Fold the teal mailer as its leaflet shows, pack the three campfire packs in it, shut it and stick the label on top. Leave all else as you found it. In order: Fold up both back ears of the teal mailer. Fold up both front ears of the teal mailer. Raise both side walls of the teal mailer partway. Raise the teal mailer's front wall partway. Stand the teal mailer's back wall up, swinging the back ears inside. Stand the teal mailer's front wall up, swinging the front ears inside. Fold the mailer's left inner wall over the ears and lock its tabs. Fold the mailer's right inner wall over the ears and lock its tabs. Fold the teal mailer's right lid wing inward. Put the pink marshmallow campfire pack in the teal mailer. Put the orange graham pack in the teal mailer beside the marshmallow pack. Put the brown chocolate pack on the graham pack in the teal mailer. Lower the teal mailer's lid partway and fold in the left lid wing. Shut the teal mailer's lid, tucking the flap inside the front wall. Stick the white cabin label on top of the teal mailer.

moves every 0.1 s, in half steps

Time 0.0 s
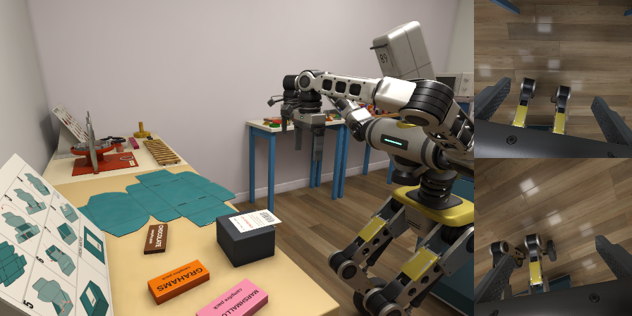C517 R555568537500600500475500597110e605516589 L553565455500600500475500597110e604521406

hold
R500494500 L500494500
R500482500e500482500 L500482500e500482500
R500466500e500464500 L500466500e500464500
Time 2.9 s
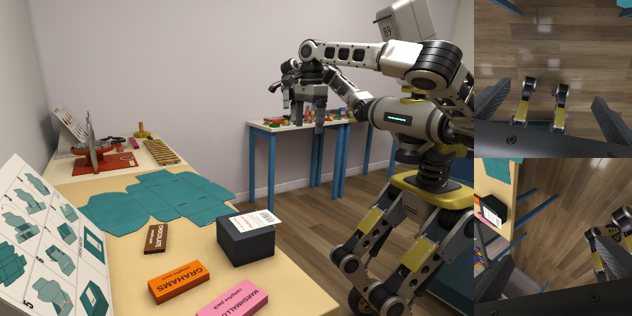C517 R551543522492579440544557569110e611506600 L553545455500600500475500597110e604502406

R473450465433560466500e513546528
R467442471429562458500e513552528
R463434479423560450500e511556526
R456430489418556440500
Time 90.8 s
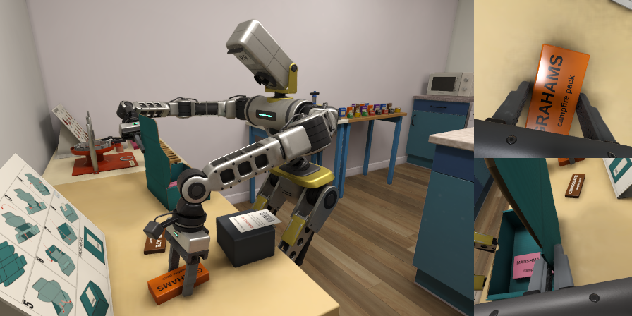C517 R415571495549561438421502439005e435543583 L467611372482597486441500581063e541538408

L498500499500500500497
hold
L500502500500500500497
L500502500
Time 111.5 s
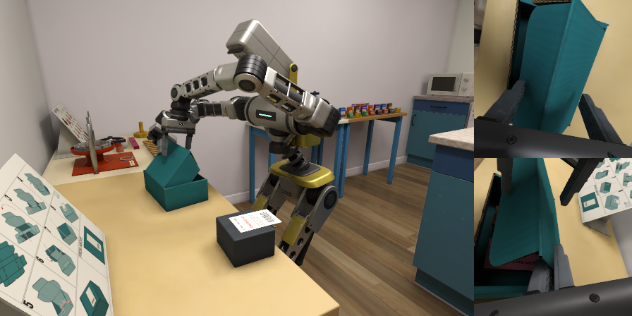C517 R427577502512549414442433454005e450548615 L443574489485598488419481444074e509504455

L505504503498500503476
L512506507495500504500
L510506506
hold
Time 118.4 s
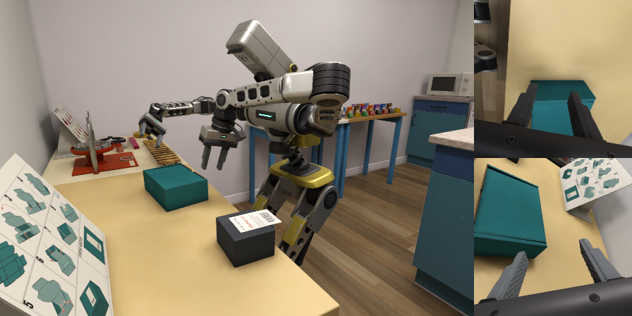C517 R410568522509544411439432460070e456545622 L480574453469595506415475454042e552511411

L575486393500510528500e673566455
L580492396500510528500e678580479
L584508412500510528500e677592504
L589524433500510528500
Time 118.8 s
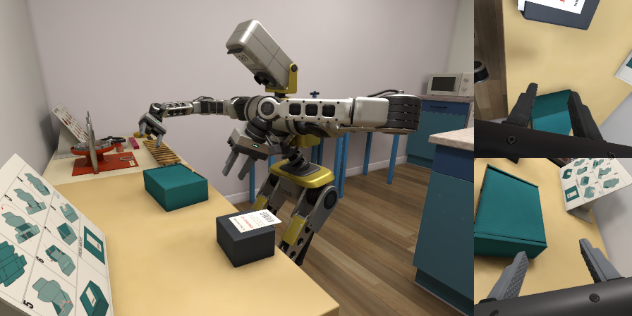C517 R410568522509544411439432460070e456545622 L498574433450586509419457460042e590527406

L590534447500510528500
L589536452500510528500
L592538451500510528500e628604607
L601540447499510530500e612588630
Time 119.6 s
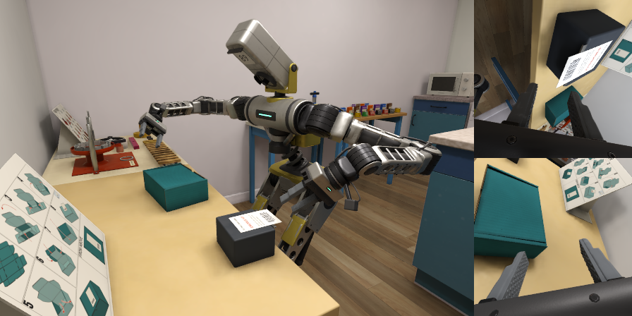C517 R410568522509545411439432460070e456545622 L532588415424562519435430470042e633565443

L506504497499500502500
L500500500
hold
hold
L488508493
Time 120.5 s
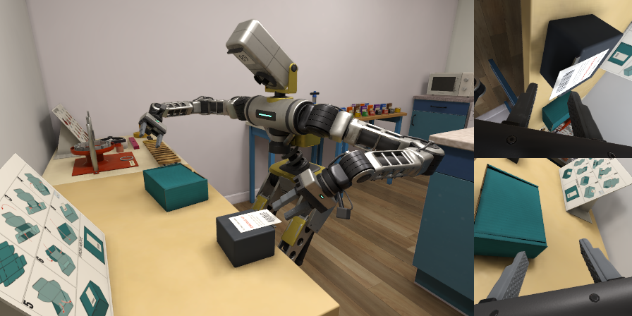C517 R410568522509545411439432460070e456545622 L525591411424562519435430470042e629562436

L471502486e481490469
L486500492500500500500e488500484
hold
hold
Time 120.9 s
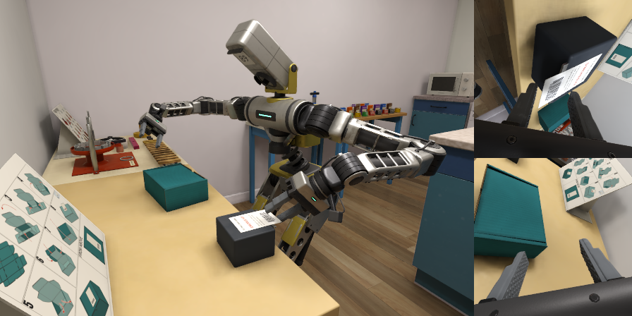C517 R410568522509545411439432460070e456545622 L521591409424562519435430470042e627561432

hold
L497500501500500500460
L496500500500500500460
L497496498500500500479
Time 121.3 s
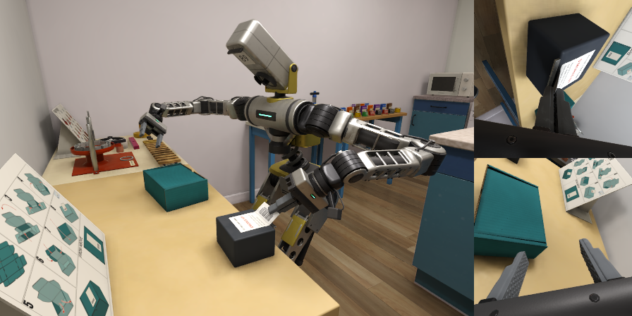C517 R410568523509544411439432460070e456545622 L520588409422561518437428471000e627561431

L504512500
R500500496502500501500
hold
hold
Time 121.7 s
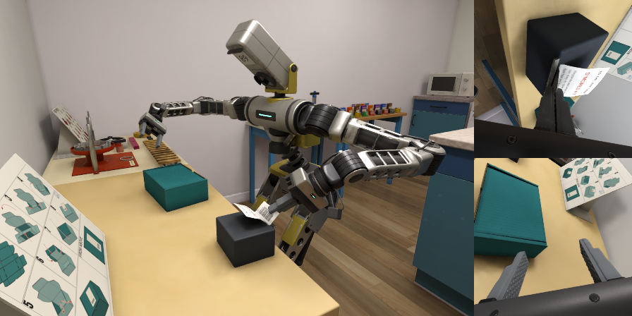C517 R410568522509545411439432459070e456545622 L520588409422560518437428471000e627561432

hold
R500500500 L510506503
L513496505
L517480507
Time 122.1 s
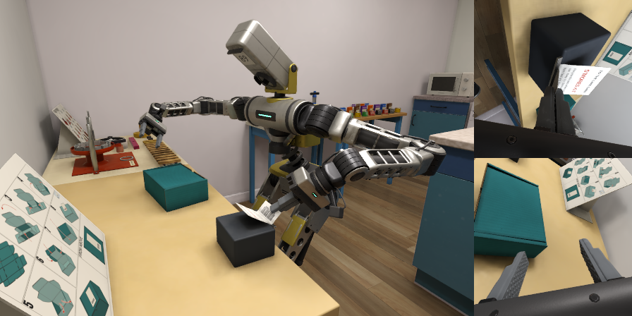C517 R410568522509545411439432459070e456545622 L522587409423562519436429470000e627561432

L517462507
L516458509
L516454509e503504506
L507438508e494502494
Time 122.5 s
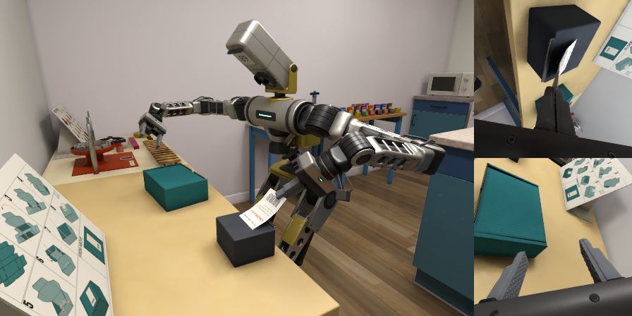C517 R410568522509545411439432459070e456545622 L525578411424562519435430470000e628561434

L490424510e486488476
L446444527500498500500e471470454
L405474545500496500500
L384494554500496500500
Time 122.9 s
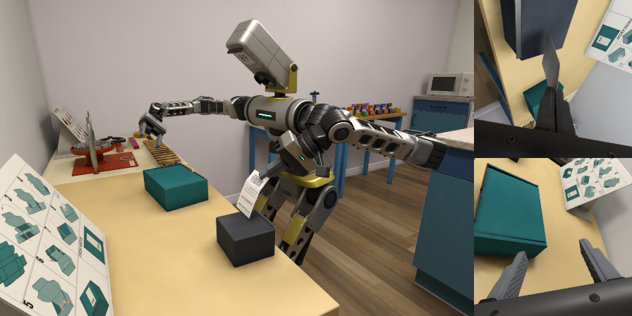C517 R410568522509545411439432459070e456545622 L511568418424563517436430469000e622555425

L379506555500494500500
L378508557499494502500
L380508561501494503500
L388506572501494503500
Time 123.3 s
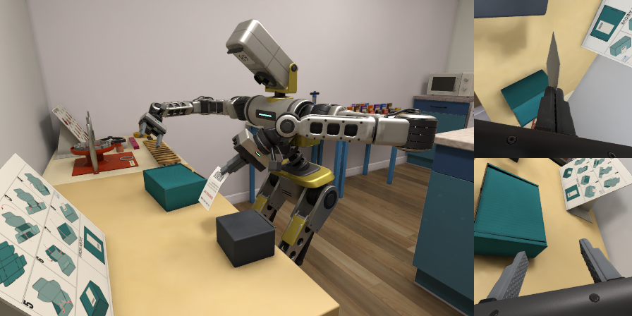C517 R410568522509545411439432459070e456545622 L486569430423563514437430466000e602538409

L397504584500494500500e361428461
L408500597500496500500e356432478
L417496605499494502500e352446494
L423496608501494503500e350460509
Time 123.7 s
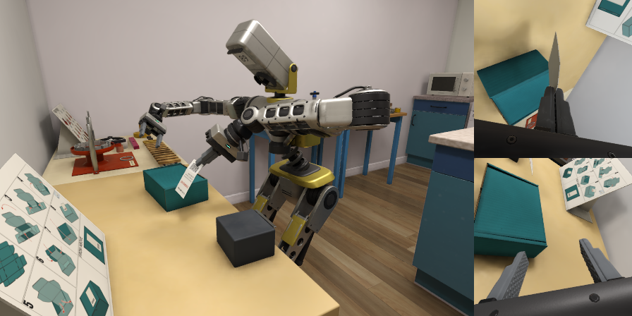C517 R410568522509545411439432459070e456545622 L467569451423563511438430464000e572524404

L423496611501494503500e346472525
L423496608500494500500e347478542
L423496611500494500500e355480558
L424494609502494501500e367484572
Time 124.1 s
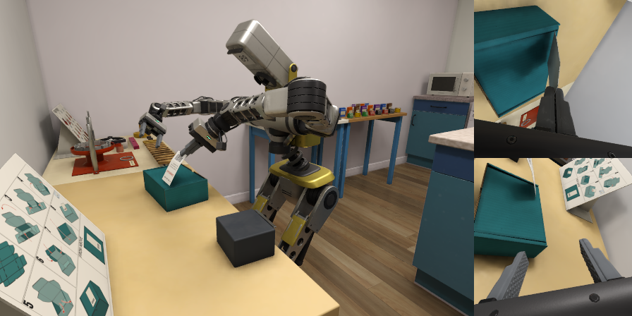C517 R410568522509545411439432459070e456545622 L451568475422563507440430461000e539519412

L428496606e384488579
L440498586500496500500
L457498560
L478498531
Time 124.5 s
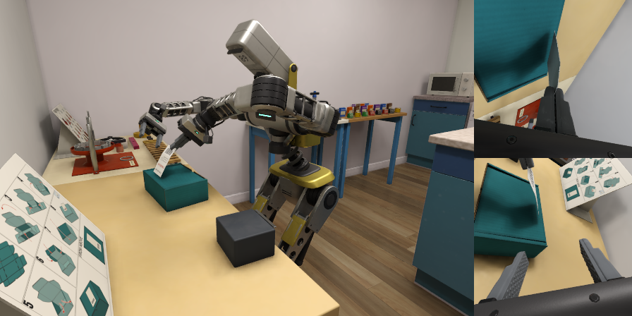C517 R410568522509545411439432459070e456545622 L439568491422563505441430460000e520517427

hold
hold
hold
L500500500
hold
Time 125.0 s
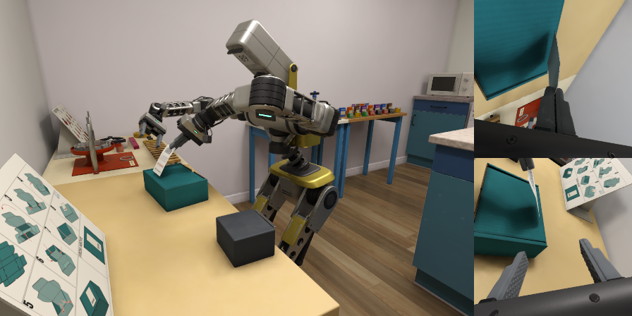C517 R410568522509545411439432459070e456545622 L439567491422563506441430460000e519517428

R505506487507498495460 L498508499500498500500
R513518466523498483460e468500468 L497522498
R520532445538496473460e449500444 L503534502500498500500
R526538434548496468469 L518536513
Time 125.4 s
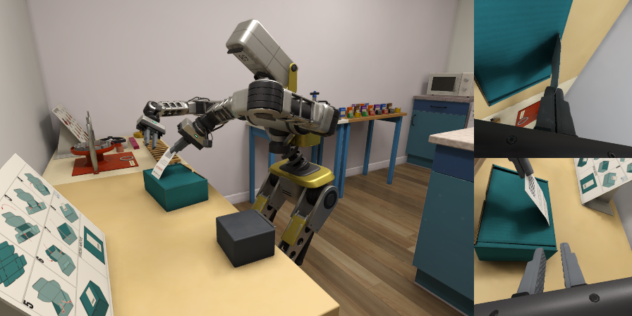C517 R413573514518560422432450446006e450545615 L440572492422563505441430459000e517519429

R529542429555494464500 L528538520
R530538427556494463500 L528540520
R534538427549496466500 L523544516
R541538427537498475500 L518546513
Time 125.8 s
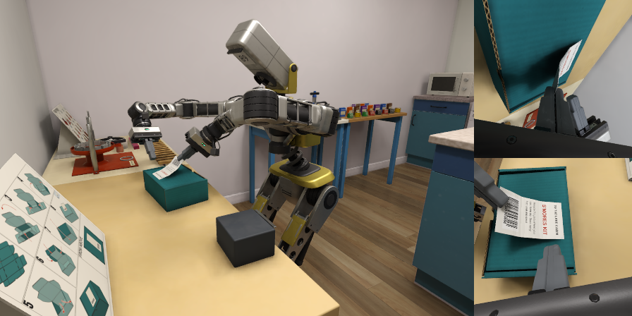C517 R420581499538577449427492432000e437545591 L445581496422562505442430459000e514524429

R548538431523498483500e482500423 L513542510
R554540434e489502446 L507530504
R542538450e496510470 L503518502
R521534475
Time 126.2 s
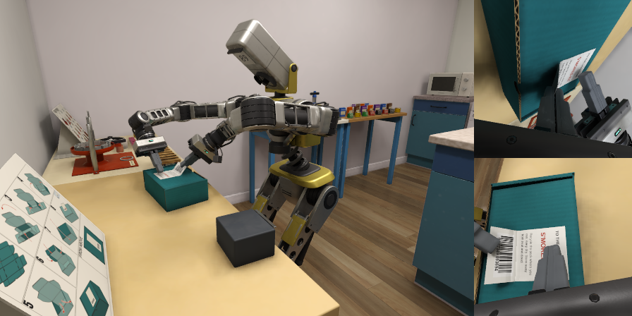C517 R430589487542579455427500431000e434546578 L446587497422562505442430459000e513529430

R504524493
R500512500 L500500500
R500512500502500501500
L500502500500500500500
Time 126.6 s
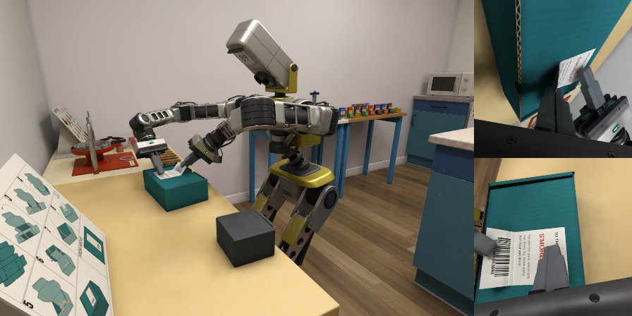C517 R430590487542579455427499431000e434547578 L446587497422562504442430459000e513529430

hold
hold
L500500500500500500522
hold
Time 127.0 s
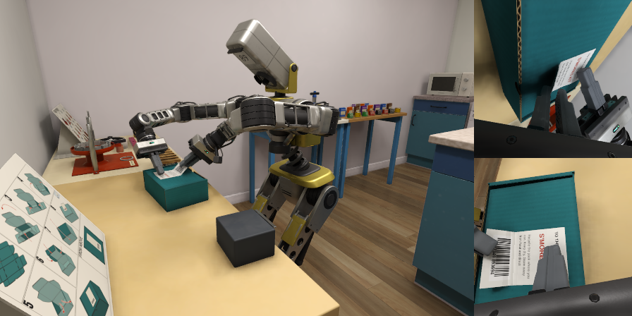C517 R430590486542579455427500431000e434547578 L446587497422562504442429459022e513530430

hold
hold
L508494507
L522488515e498486508
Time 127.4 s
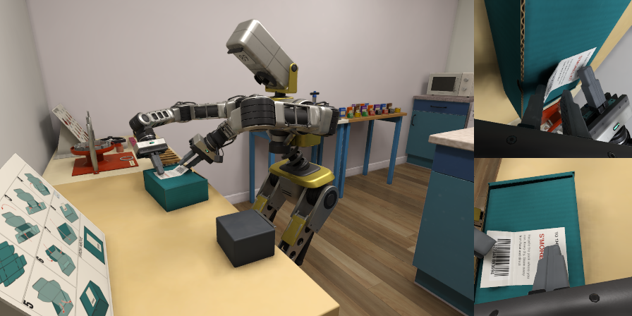C517 R430590486542579455427499431000e434547578 L448586498422562504442430459022e513529430

L535484524e495482513
L544484532e491484516
L549480514503500495500
L553474479511500485500
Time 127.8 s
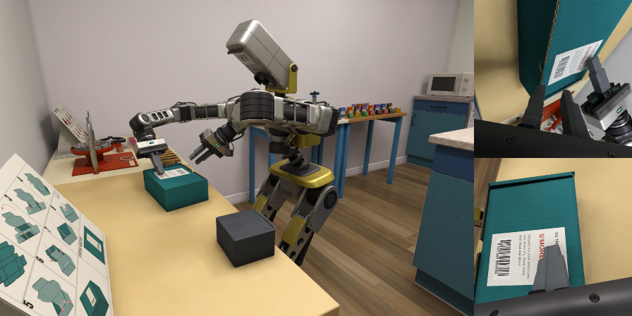C517 R430590486542578455427499431000e434547578 L458582502423564506440432458022e512526432

R502506501 L556468442515498478500
R506492506 L561468417518500473500
R522486515 L562470402519500470500e638478406
R542488528 L560472394522500469500e652490418
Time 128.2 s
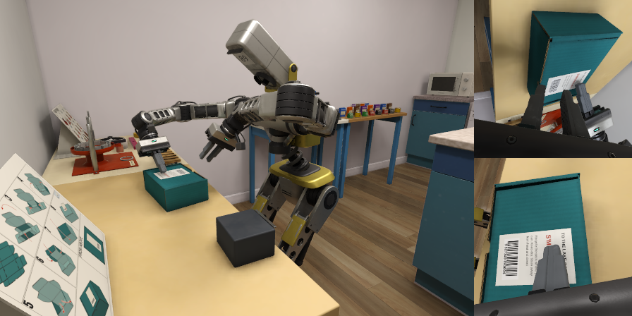C517 R433588488542579455427500431000e434547580 L471575484437577514429451450022e534521415

R542504531 L551476407520500472500e635502441
R522518517 L537482427516500479500
R506522506 L522490453510500487500
R500514500 L508496477
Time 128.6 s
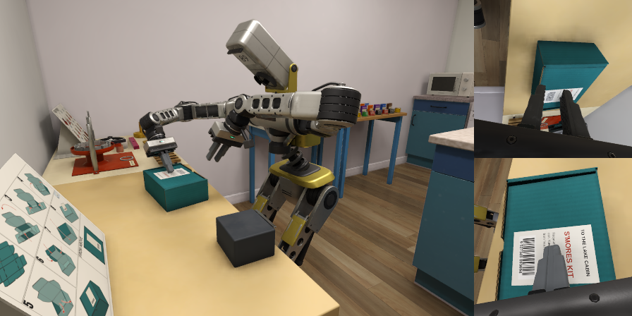C517 R437590492542579455427499432000e436548585 L478572470447582523423466445022e556522406

R501506503
R506492506 L498502499501500498500
R521486516
R542488528
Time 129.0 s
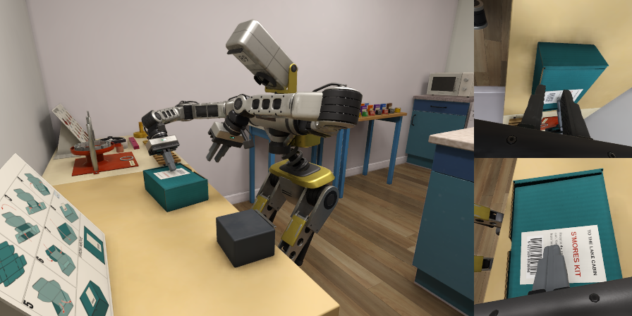C517 R440589494542579455427500432000e436547587 L478572470448582523423467445022e557523405

R543504529
R522518517
R504520505
R500514500
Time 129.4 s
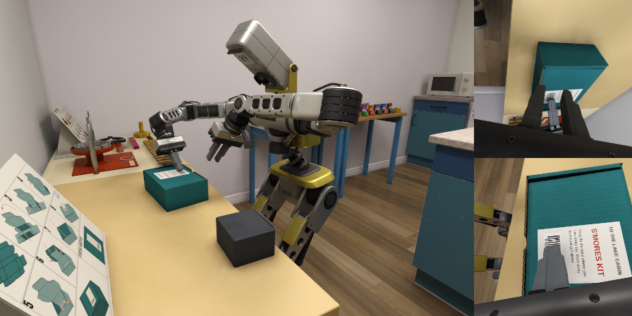C517 R445591497542579455427499432000e438548592 L478572470448582523423467445022e557523405

hold
hold
R500498500503500499540e498490499 L498500499500500500540
R498482503503500499540 L498500499500500500540
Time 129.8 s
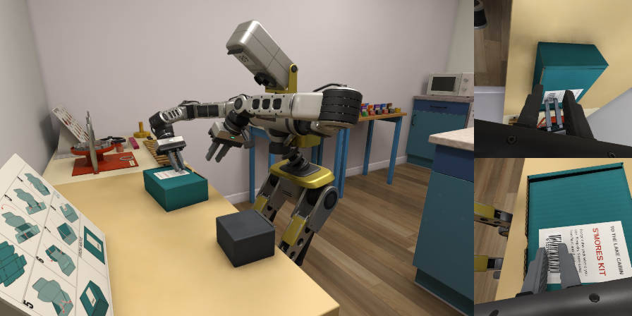C517 R445590497542579455427500432031e438547592 L478572470448582523423467445043e557523405

R488462521500500500540 L500500500500500500540
R479450545500500500540 L500498500500500500522
R469452575
R466460596
